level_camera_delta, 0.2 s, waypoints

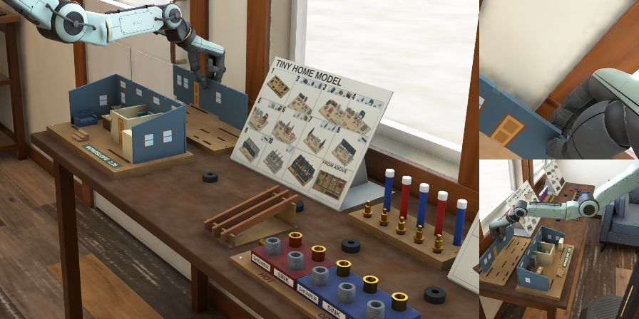R -84 595 2204, 10 99 7, 81 -13 58, 1, tips 19 45 148, 31 65 150, 7 65 150, -13 51 68. Base. Camera 721, 1 36 93, 100 -2 0

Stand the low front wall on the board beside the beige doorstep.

R493463495500500500499t502519493i498490496m499491496r500500500
